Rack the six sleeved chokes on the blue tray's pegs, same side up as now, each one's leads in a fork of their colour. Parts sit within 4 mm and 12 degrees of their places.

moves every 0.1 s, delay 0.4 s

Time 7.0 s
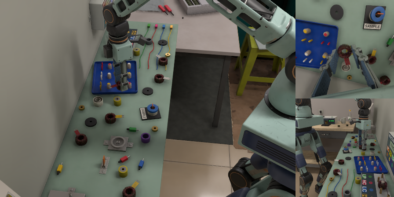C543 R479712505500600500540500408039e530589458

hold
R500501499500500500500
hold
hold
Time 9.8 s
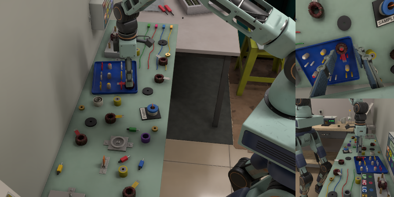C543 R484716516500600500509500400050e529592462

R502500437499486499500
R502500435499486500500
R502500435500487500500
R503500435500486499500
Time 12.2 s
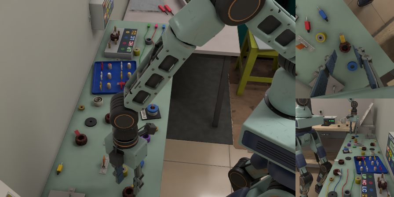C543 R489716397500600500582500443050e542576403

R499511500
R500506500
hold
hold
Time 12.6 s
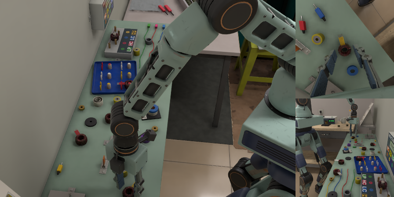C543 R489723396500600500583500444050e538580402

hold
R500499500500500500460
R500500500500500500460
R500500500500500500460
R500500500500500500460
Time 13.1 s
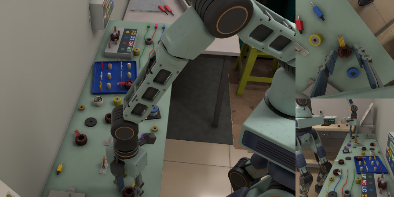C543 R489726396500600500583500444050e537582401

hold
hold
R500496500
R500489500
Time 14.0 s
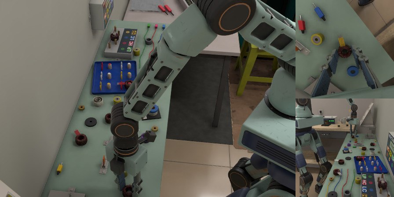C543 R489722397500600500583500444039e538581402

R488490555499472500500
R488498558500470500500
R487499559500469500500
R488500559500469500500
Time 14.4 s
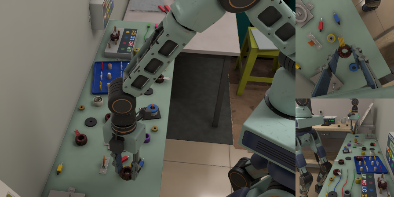C543 R487709406500600500592500460039e543573408

R489500559500470500500
R489500559500469500500
R488500558500469501500
R488500558500469501500
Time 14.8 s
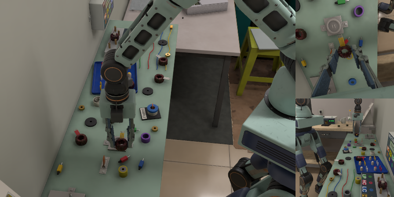C543 R482708432500600500600500504039e539572427

R488499560500469501500
R488499560500469500500
R488500559500469500500
R488503558500469501500
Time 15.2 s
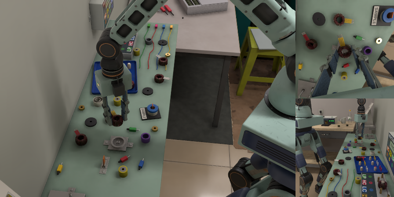C543 R476708457500600500587500549039e537575445

R488506560500468501500
R488509559500469501500
R488511558501470501500
R489512551501473501500
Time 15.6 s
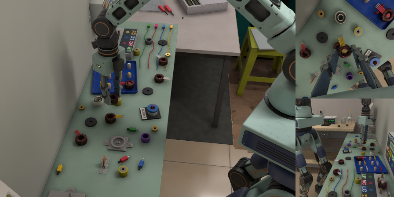C543 R471708483501600500556500583039e536582463

R491512541501478501500
R494510527501485501500
R497507512
R499503503501498500500
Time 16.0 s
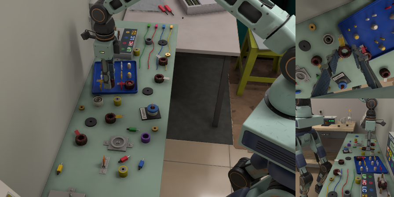C543 R466712509500600500514500599039e536596479

R500501500
hold
hold
hold
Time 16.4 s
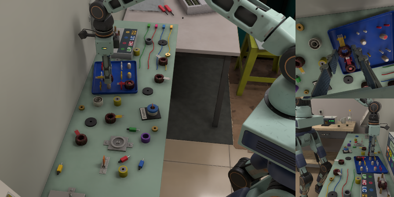C543 R464716519500600500496500600039e535607486

R500502498499500500500
R500505497
R500509498500499500500
R500511499
R500513500
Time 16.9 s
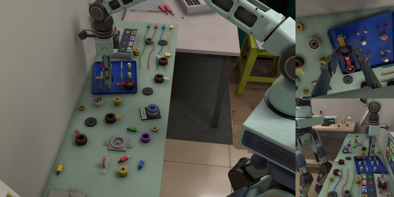C543 R464717519500600501495499600039e535607486

R500512500
R500509500
R500506500
hold
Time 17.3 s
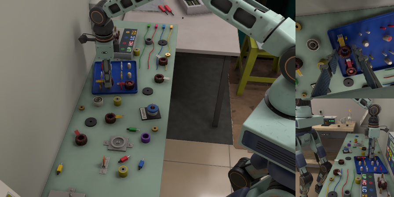C543 R464721518500600500494500600039e534609486

hold
hold
R500501500500500500511
hold
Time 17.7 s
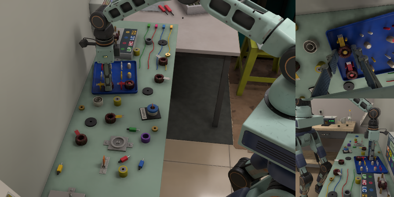C543 R464724518500600500494500600039e534612486

hold
hold
R500496500
R500490500
R501482496
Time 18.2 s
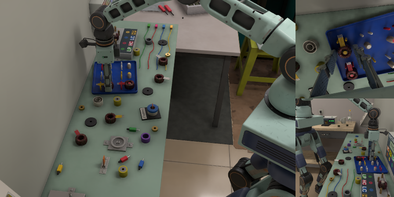C543 R464725518500600500494500600050e534612486

R502475490
R502476478
R504485464
R506493453
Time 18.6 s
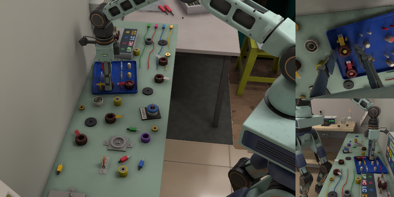C543 R464722518500600500494500600050e534611486

R507497448500499499500
R507501447e500480481
R506503445499499500500
R506505451499499500500
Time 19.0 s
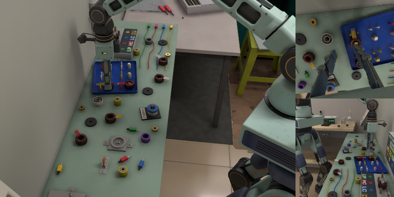C543 R465714506500600500494500600050e536599482

R505506462
R503506475
R501504489
R500502497
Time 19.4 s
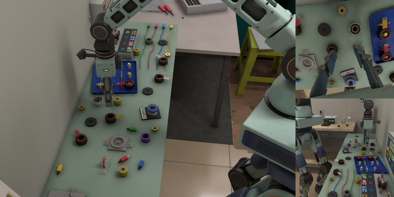C543 R468714483500600500493500600050e536589472

hold
hold
hold
R500505501
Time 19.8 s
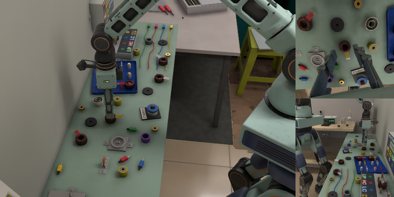C543 R469716474500600500492500600050e534587467

R500510501
R500515501
R500518501
R500517500
R500511500
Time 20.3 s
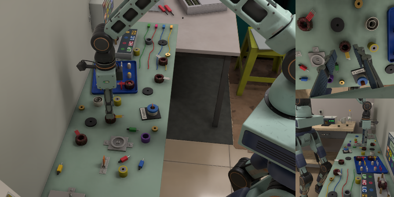C543 R469717474500600500492500600050e534588467

R500506500
hold
hold
hold
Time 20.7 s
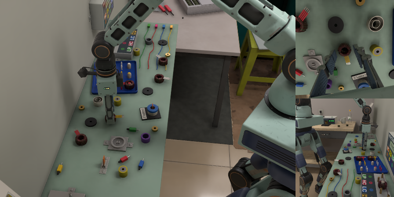C543 R469724474500600500492500600050e531592468

R500499500500500500460
R500500500500500500460
R500500500500500500460
R500500500500500500460
hold
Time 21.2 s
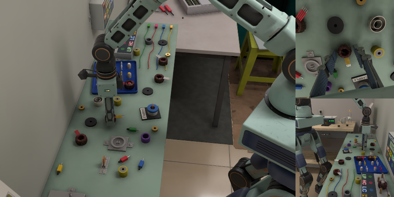C543 R469726474500600500492500600050e531593468

hold
R500496500
R500489500
R500479501500501500500
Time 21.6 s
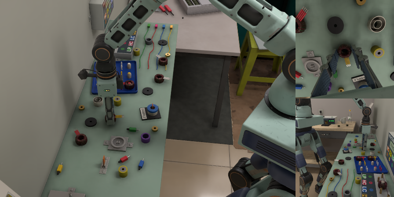C543 R469726474500600500492500600039e531593468

R501470503500504500500
R502469508500512500500
R503474515500523499500
R505484522500533499500
R506492527500540500500
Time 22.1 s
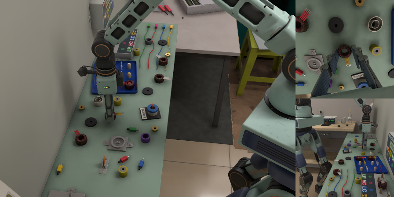C543 R469721474500600500493500600039e533590468

R507498529500543500500
R507500530501544500500
R507500530501544500500
R506500530501544500500
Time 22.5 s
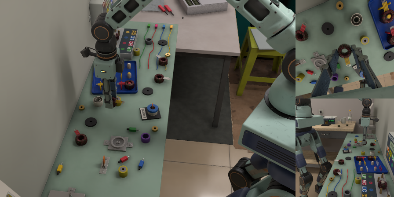C543 R471710480500600500525500597039e537584467

R507500530500544500500
R507500529501544500500
R507500530501544500500
R506500530501544500500
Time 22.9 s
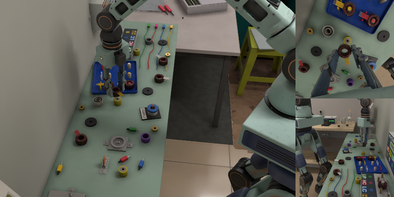C543 R474709493500600500580500560039e537584467

R507499530500544500500
R507499529500544500500
R507501529501545500500
R507504529501544500500
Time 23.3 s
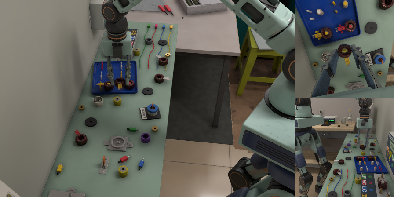C543 R477710506500600500600500498039e535587468

R507507529501544500500
R507509529500543500500
R506510526500538500500
R504511521501530500500
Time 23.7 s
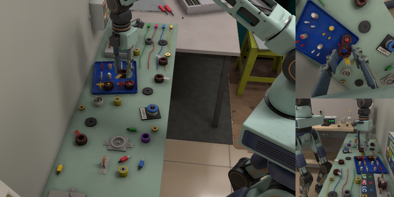C543 R479710519500600500577500436039e533591470

R503509514501520500500
R501506506501509500500
R501503502
R500501499500500500500
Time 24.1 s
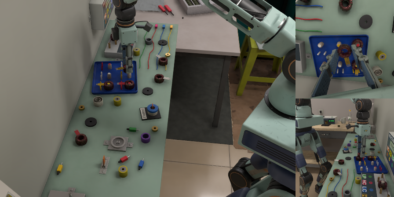C543 R482713532500600500524500403039e531599474

hold
hold
R500502500
R500505500
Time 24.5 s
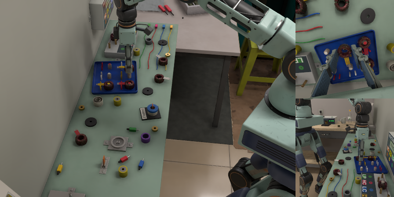C543 R483717535500600501505501400039e530603475

R500509500
R500511500
R500512500
R500512500
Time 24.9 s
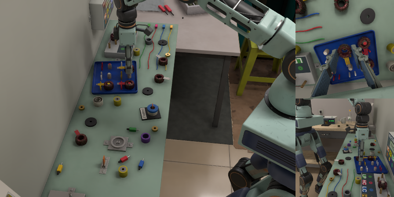C543 R483717535500600500506500400039e530603475

R500509500
R500506500
hold
hold
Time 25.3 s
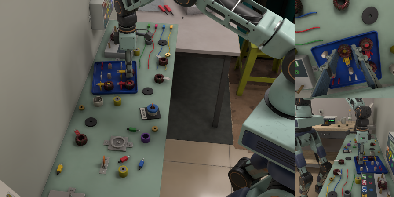C543 R483722535500600500506500400039e529606476

R500501499500500500511
hold
hold
hold
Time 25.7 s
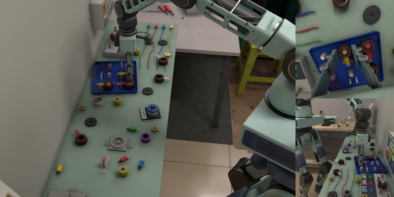C543 R483724535500600501506501400039e529608477

R500499500
R500493500
R501486500
R506479499500502500500
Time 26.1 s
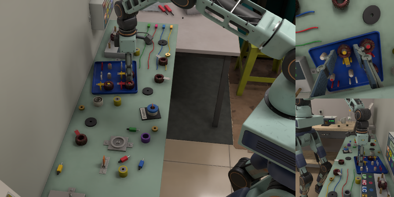C543 R483725535500600501506501400050e529608477

R513476498500504500500
R527481496499508500500
R539490494499511500500
R548497492500513500500
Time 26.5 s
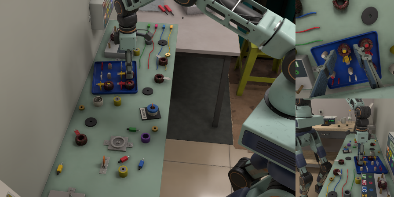C543 R483721535500600501505501400050e529606476

R548501491500513499500
R541504493500511499500e513483501
R530505496500509499500
R517504497
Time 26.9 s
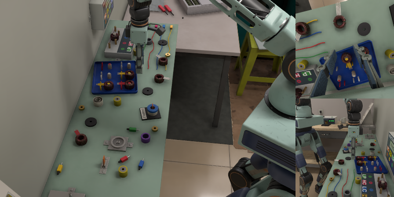C543 R497714533499600500492500400050e534594473

R506503498
R501502500
hold
hold
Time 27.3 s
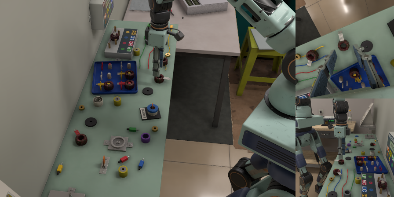C543 R513716530500600501476501403050e539585473

hold
R500505501500501500500
R499510502
R499515502500501500500
R499518502500501500500
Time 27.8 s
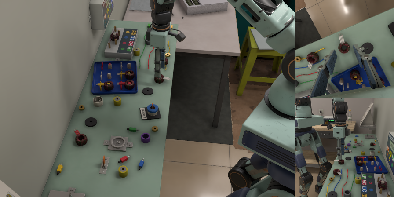C543 R514716530500600500477500403050e539585473

R500517500
R500511500
R500505500
hold
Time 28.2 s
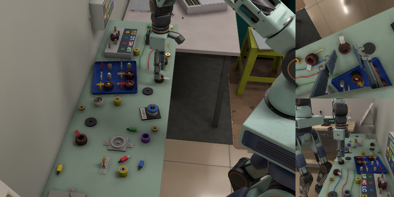C543 R513720531500600500475500403050e538588474

R500500500
hold
R500500500500500500460
R500500500500500500460
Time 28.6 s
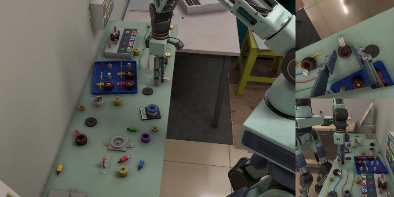C543 R513725531500600500475500403050e537591476

R500500500500500500460
R500500500500500500460
R500499500
R500493500
R499484500
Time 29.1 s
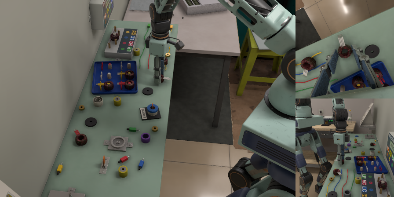C543 R513725531500600500475500403039e537591476

R499475501500498500500
R498470501499493500500
R495473503499483500500
R492480506500472500500
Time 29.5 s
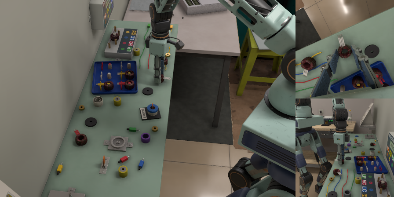C543 R513724531500600500475500403039e537591476

R488490508500463500500
R487496509500459500500
R487500509500457500500
R487500509500457501500
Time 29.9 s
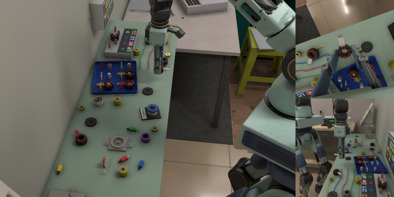C543 R512713532500600500487500401039e540584474

R486500509499457501500
R486500509499456501500
R487500509500457501500
R487500509500457501500
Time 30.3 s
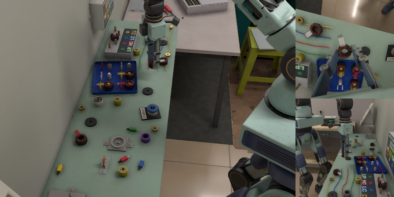C543 R507710535501600500546500411039e543585478

R487500508500457501500
R486499509500457501500
R487499509500456500500
R487500509500456500500
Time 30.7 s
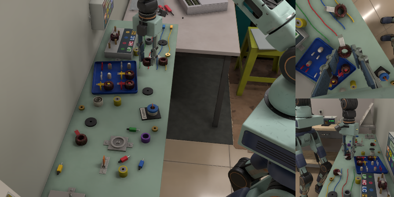C543 R501710539500600500591500458039e545589484

R487500508500457501500
R487500509500457501500
R486501509500456501500
R486503509500456501500
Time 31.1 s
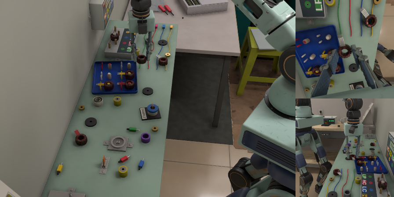C543 R495710543500600500597500523039e547594490

R487506509501457501500
R488508508501459500500
R489509506500466500500
R491509505500474500500
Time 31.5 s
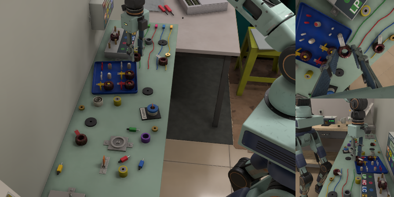C543 R489711547500600500563500578039e547601495

R496507503500486501500
R499504501500495501500
R500502500
hold
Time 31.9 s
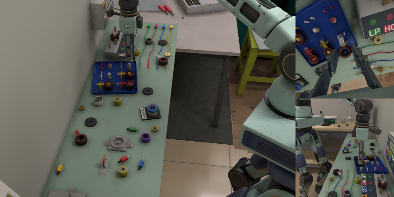C543 R484714550500600500508500600039e546610499

hold
hold
R500501500500499499500
R500504500
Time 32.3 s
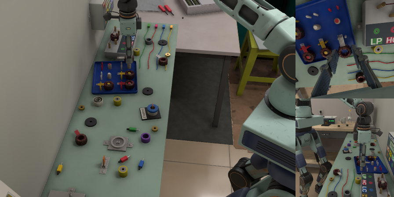C543 R483716551499600500495500600039e546613500

R500509500500500500500
R500512500
R500513500
R500512500
R500509500
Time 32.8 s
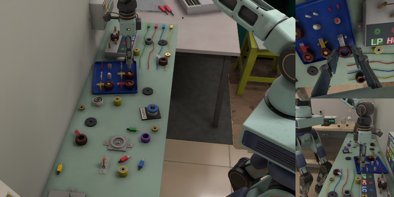C543 R483717551501600500494500600039e545615500

R500506500
hold
hold
hold
